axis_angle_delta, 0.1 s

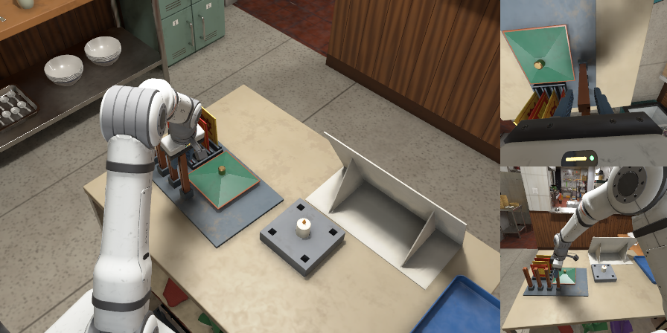R 546 307 169, 4 20 -98, -98 22 0, 40. Base. Camera -85 -384 1207, 53 38 -76, 59 -81 1

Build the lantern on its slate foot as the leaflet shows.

position: 0.0 0.0 0.1; gripper: 0.1
base: 0.0 0.0 0.0
